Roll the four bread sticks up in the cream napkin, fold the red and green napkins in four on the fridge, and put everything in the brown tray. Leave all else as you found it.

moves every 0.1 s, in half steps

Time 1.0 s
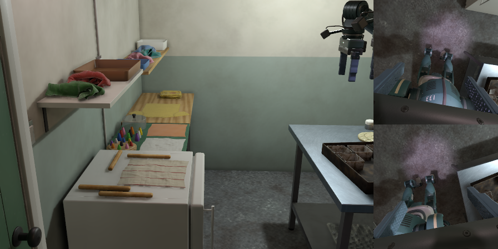C519 R636560557500600501513499599110e696540587 L621547472500600500513500599110e665528422

hold
R502506501500504500500 L499506497
R502514501500512500500 L499516495501500503500
R504522500500520500500 L499530490e495506465
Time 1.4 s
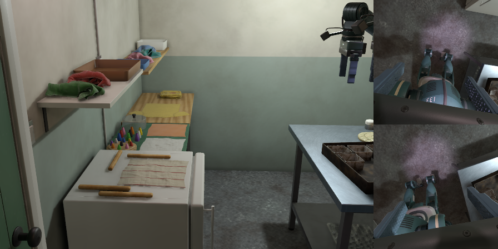C519 R637562557500600501519499598110e697540587 L621550471498600500513500599110e665528421

R507530500500526500500 L498540487500500504500e489510452
R507536500500530500500 L495544485501500505500e485512450
R506538501500532500500 L496546486501500505500e485516450
R508536502500532500500 L497546485501500505500e483518453
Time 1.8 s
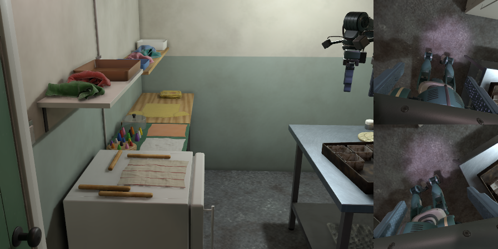C519 R638570558500600501541499591110e701541589 L621559468495600500513500599110e663531410

R508536502500532500500 L497546485501500505500e481520454
R508536502500532500500 L497546485501500505500e479522457
R506536501500530500500 L495546485501500505500e478524459
R506536501500530500500e512512512 L495544485501500505500e478526462
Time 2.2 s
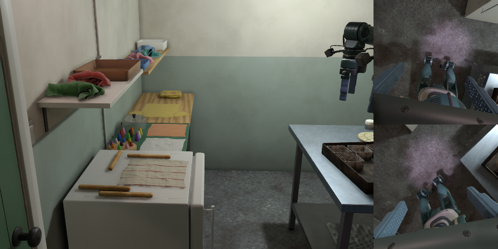C519 R640577558500600501561499579110e704543591 L620569465490600501513500599110e658535401

R508536502500532500500e505518519 L497546485501500505500e484524465
R508536502500532500500e504520521 L497546485500500504500
R506536501499532502500e508512514 L497544485500500504500e492518470
R506538501497532501500 L497546485501500505500e484526468
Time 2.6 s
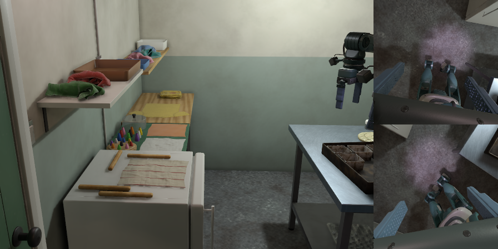C519 R641586559500600500578500562110e705546595 L619579461486599502513500599110e656540393

R507536500500530500500 L497546485501500505500e485528470
R506532501500526500500 L496540486500498504500e493520477
R506522501500520500500 L498528492500500504500
R503512502500512500500 L500514496
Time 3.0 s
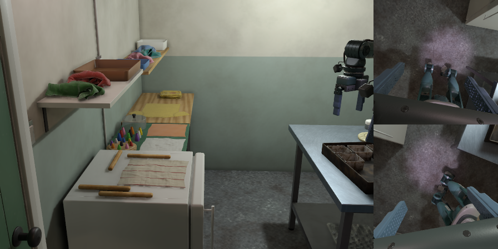C519 R643592559500600500588500547110e708547596 L619587459483598502513500599110e654545388

L499506497
hold
hold
hold
B502499500
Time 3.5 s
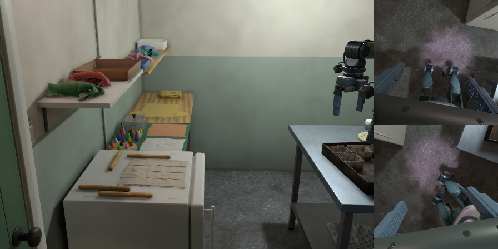C519 R643592559500600500588500547110e708547595 L618587459483598502513500599110e654545388

B508497501
B516494501
B525492502
B532489503
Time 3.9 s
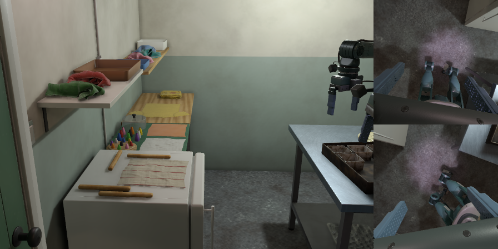C519 R637592562500600501588500547110e702547598 L613587461483598502513500599110e648545390

B539486504
B546483504
B552482504
B557480505
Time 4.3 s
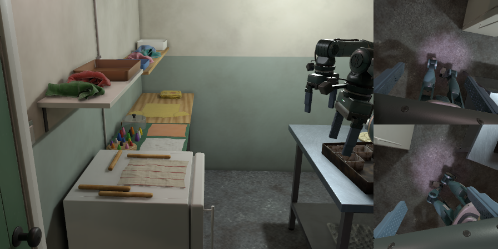C519 R618592570500600501588500548110e682547607 L595587469483598502511500599110e631545399

B560479505
B563478505
B567477506
R497502501 B567477506
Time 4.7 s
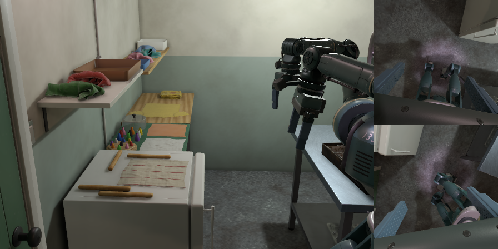C519 R590592581500600500587500549110e654547620 L569587480483598501510500600110e607545410

B567477506
B566477505
B563478505
B561479505
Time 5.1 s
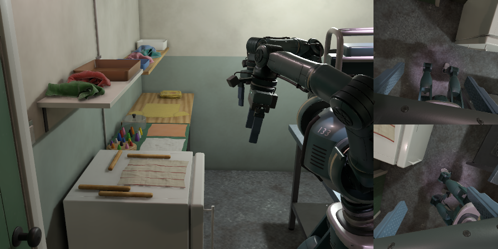C519 R561592593500600500586500551110e625547632 L542587491483599501508500600110e581545422

B558480505
B552481505
B547483505
B542485504
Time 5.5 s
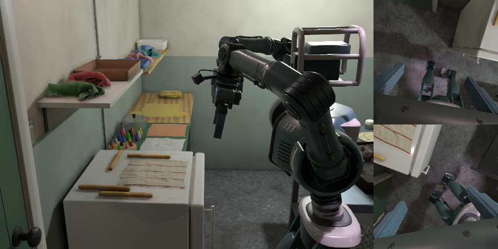C519 R538592602500600500585500552110e601547642 L520587500483599501507500600110e560545431

B535488503
B527491502
B519494501
B511496501
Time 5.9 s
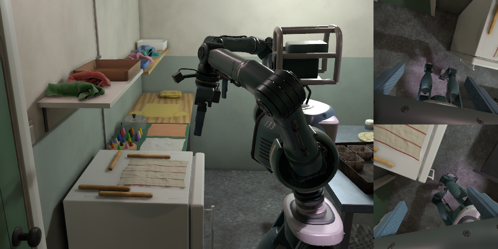C519 R525592606500600500585500553110e588547647 L508587504483599501506500600110e548545436

hold
hold
hold
hold
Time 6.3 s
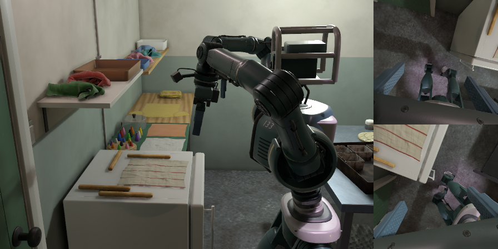C519 R525592606500600500585500553110e587547647 L508587504483598501506500600110e548545436

hold
hold
hold
hold
R501500503
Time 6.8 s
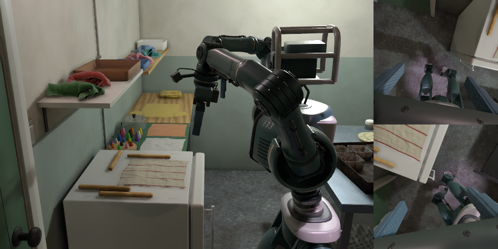C519 R524592606500600500585500553110e587547647 L507587504483598501506500600110e548545436

R501502510499502502500
R503502523499504502500
R504506537498506503500e522520518
R507510548497508505500e530530524
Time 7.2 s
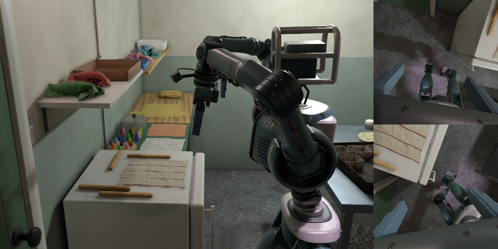C519 R525592611498600499586502551110e589550650 L507587504483598501506500600110e548545436

R509514556497510505500e533540531
R510522562495510504500e533552535
R512530563494508506500e532564540
R511540560493506505500e528572540
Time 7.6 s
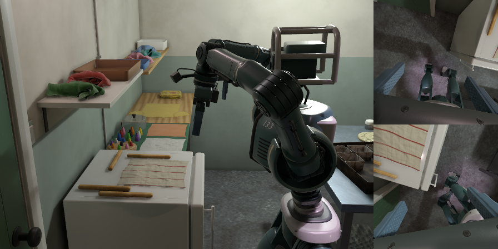C519 R527597624494600495589507544110e596561658 L507587504483599501506500600110e548545436

R508550553494504503500
R502558543492500502500
R498564531493494500500e496590535
R491568516495490501500e478590529
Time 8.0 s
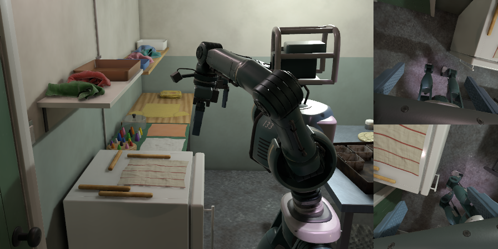C519 R528609634492599489589512544110e598580666 L507587504483598501506500600110e548545436

R481568501497486501500e464590525
R473564487499480502500e449584519
R469558475502476501500
R464550463506472501500e427566506
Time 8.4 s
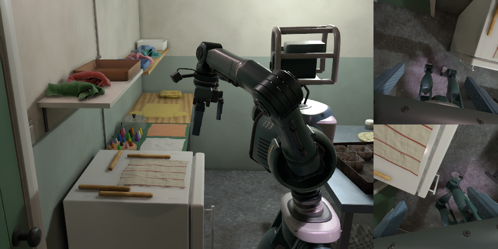C519 R523623632493599486582514555110e589598670 L507587504483598501506500600110e548545436

R461544456510470503500e419554499 Le498496499
R459532451513470505500e421538493 Le498502499
R459522451515470506500e421522488
R464514451517470507500e426512487
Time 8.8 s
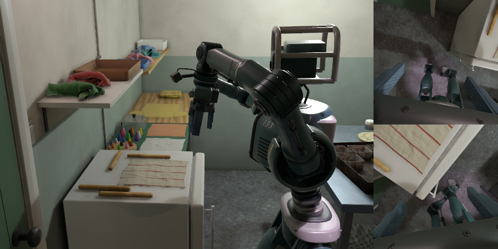C519 R514631622492599493567510573110e571607668 L507587504483598501506500600110e547545436

R470508457517474507500e432502481
R474504462517476507500e439498481
R477502468515480506500e450492482
R482500475512484507500e461494484
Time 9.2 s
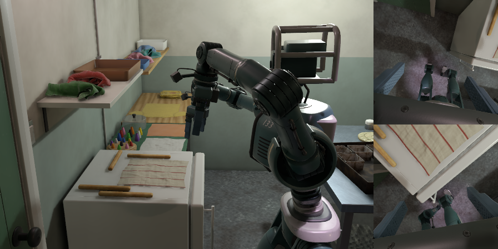C519 R508632613488599504552503585110e558606665 L507587504483598501506500600110e547545436

R487498483510490506500e472492488
R493498489507494504500
hold
R499500497500498500500
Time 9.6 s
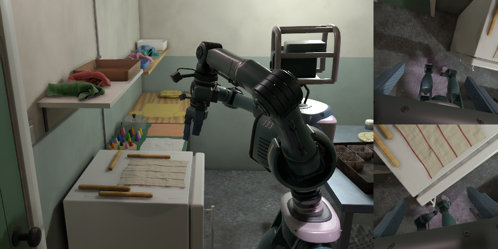C519 R506632611485598509548500588110e554605663 L507587504483598501506500600110e547545436

hold
hold
hold
B500499500
B500497500
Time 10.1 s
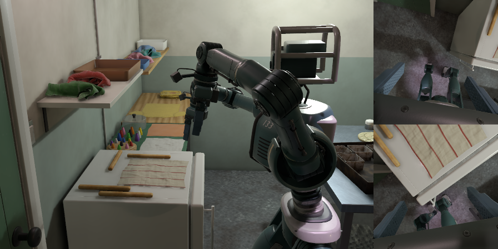C519 R506632611485598508547500588110e554606663 L507587505483598501506500600110e547545436

B500494500
B500490500
B500487500
B500484500
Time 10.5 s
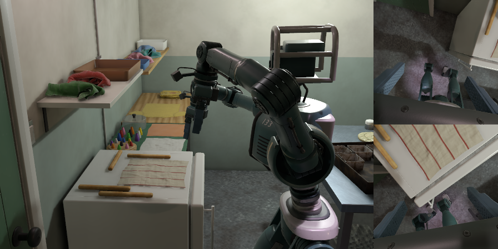C519 R506632615485598508547500588110e554606667 L508587509483598501506500600110e548545440

B500481500
B500478500
B500476500
B500474500
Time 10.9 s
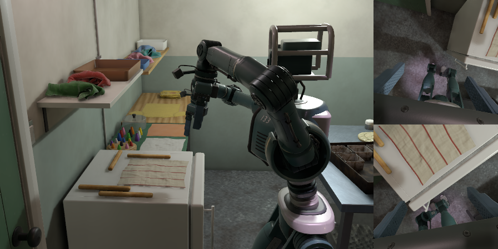C519 R507632625485598508547500588110e554606676 L508587519483598501506500600110e548545449

B500471500
B500468500
B500466500
B501465499
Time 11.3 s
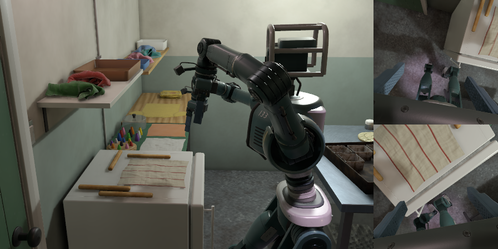C519 R508632639485598508547500588110e555606689 L509587533483598501506500600110e549545463

B501464499
B500463500
B500462500
B500461500
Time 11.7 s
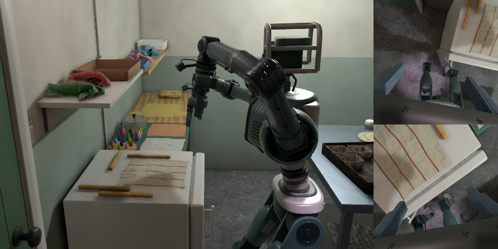C519 R509632655485598508547500588110e556606705 L510587549483598501506500600110e550545479

B500461500
B500460500
B501461500
B501461500
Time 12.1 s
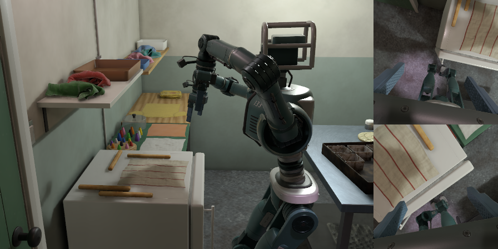C519 R509632672485598508547500588110e557606723 L510587566483598501506500600110e550545496

B500462500
R500500500 B500462500
B500463500
B500464500
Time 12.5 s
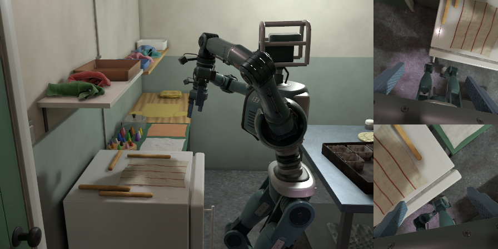C519 R510632689485598508547500588110e558606739 L511587583483598501506500600110e551545512

B500467500
B500469500
B500471499
B501473499
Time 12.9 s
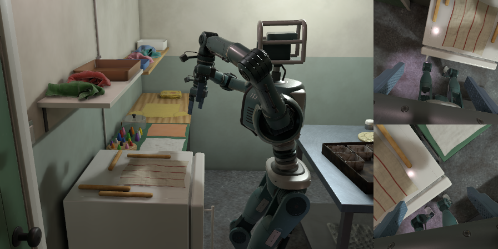C519 R511632702485598508547500588110e559606753 L512587596483598501506500600110e552545526

B501475500
B500477500
B500480500
B500484500
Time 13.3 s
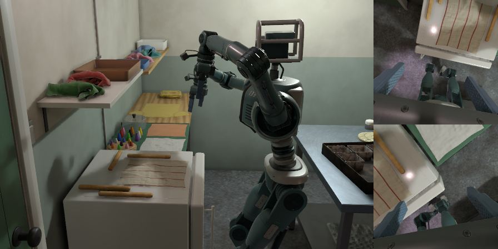C519 R512632712485598508547500588110e559606763 L513587605483598501506500600110e552545536

B500487500
B500490500
B500493500
B500496500
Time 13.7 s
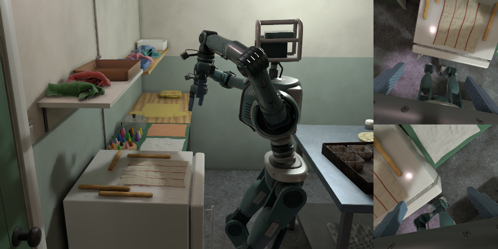C519 R512632715485598508547500588110e560606767 L513587609483598501506500600110e552545541

B500498502
B500500510
B500500522
B500500536
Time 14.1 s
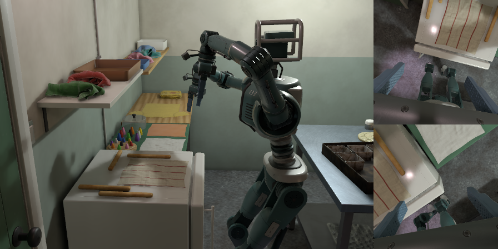C519 R509632712484598508544500590110e556606766 L514587606483598500502500600110e556545540

B500500547
B500500557
B500500564
B500500571
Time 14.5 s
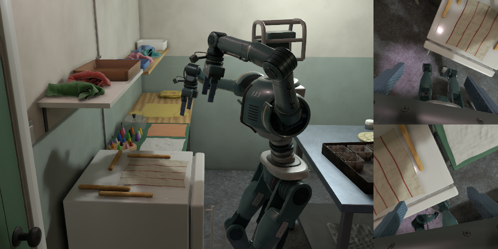C519 R497632694483598505527500596110e535606757 L521587591483598497484500599110e573545533

B500500574
B500500576
B500500578
B500500575
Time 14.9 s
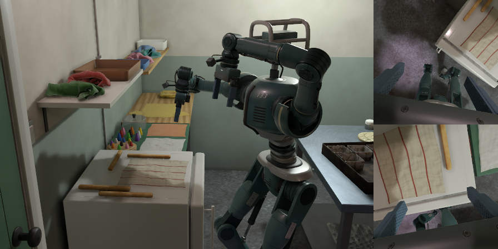C519 R487632669483598501504500600110e510606739 L534587574484598493462500592110e597545530

B500500571
B500500563
B500500555
B500500546
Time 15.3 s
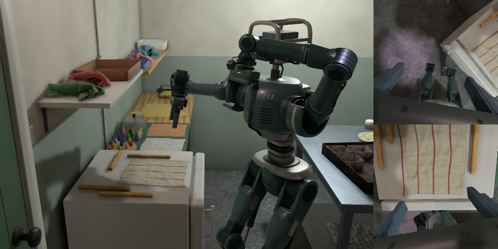C519 R484632648483598498486500599110e493606720 L548587563486598490446500584110e619545531

B500500534
B500500521
B500500510
hold
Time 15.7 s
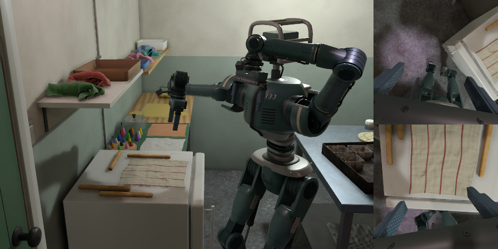C519 R484632641483598497480500598110e487606712 L552587560486598490441500581110e626545533

hold
R491518511502494501497
R481536521504488500492
R469554533505482499500
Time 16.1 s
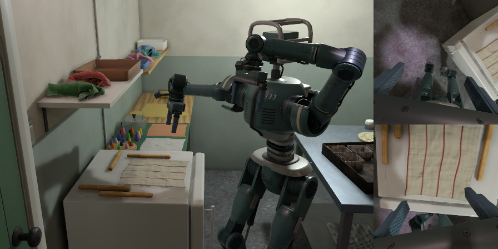C519 R481637644483599498475498597102e489606715 L552587560486598490441500581110e626545533

R461566540507476500495
R457568542506474501500
R455564541506474501495
R454556538508474502500
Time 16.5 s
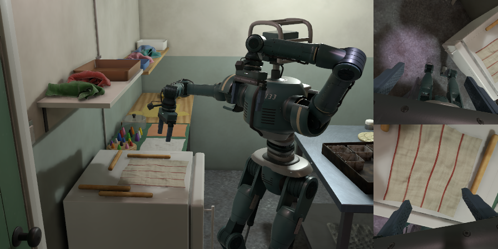C519 R471651653483599499457493590092e495608725 L552587560486598490441500581110e626545533

R453552537508474502495
R454544535506474501500
R452538534507472500495
R453532533505470499500
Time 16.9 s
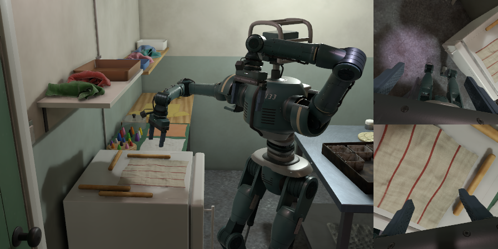C519 R461660661483599501439489579082e499608729 L552587560486598490441500581110e626545533

R451530532504470498495
R451530532505470496500
R450528531505468496495
R449526528504468498500
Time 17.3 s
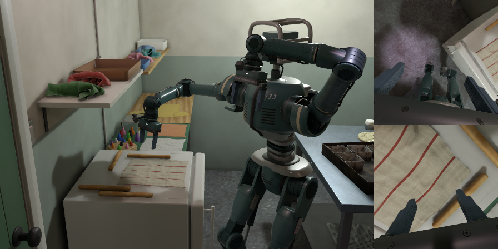C519 R451666668486599500423489563072e499608730 L552587560486598490441500581110e626545533

R449524528504470498496
R449520528505470496500
R446518529505468496495
R445514526504468498500
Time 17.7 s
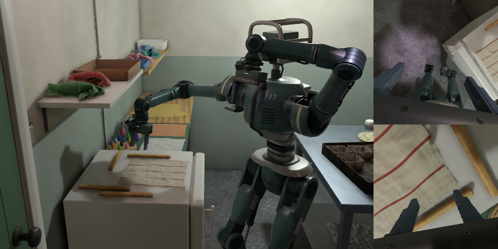C519 R439671674490599500410490543063e497610727 L552587560486598490441500581110e626545533

R446510524504470498500
R457504519504476498500
R471502513503484499500
R486500508500492500500
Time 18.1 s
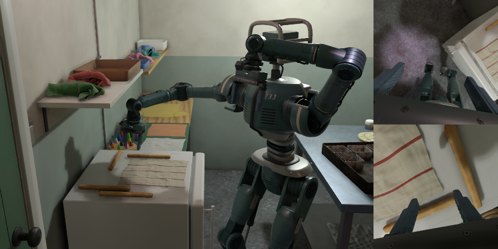C519 R431672678491600501404492528063e495612723 L552587560486598490441500581110e626545533

R495500501500496500497
hold
hold
hold
hold
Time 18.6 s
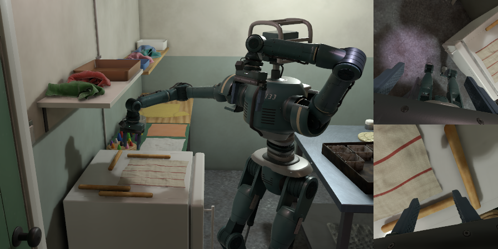C519 R431672678491600500404492527060e494612723 L552587560486598490441500581110e626545533

R476504505501494498500
R450508506501488498494e474508462
R431518506500480496500e466510443
R423526508501476494500
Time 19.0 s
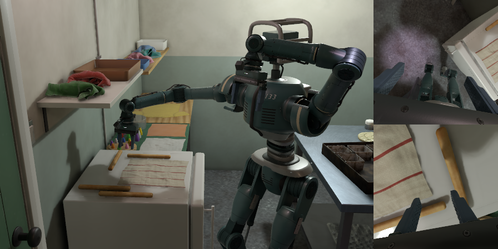C519 R422674679494600500402494519054e490614716 L552587560486598490441500581110e626545533

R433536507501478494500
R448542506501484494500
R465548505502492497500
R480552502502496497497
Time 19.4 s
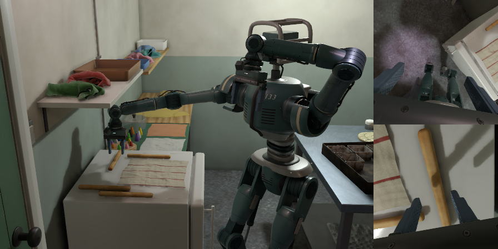C519 R411682680499600500400499507054e483618697 L552587560486598490441500581110e626545533

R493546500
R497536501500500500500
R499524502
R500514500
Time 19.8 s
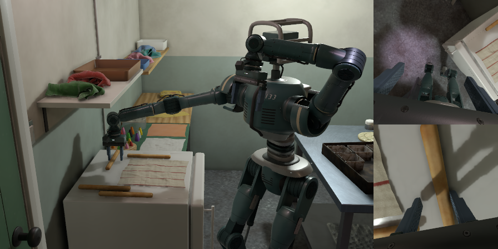C519 R410690680500600500400500506051e483621690 L552587560486598490441500581110e626545533

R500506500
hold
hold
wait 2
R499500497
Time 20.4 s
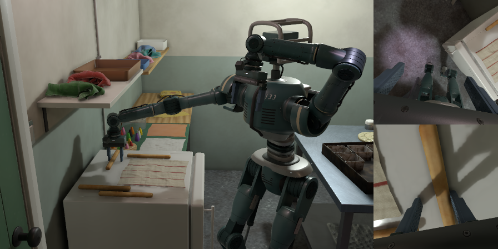C519 R410691680500600500400500507051e483621690 L552587560486598490441500581110e626545533

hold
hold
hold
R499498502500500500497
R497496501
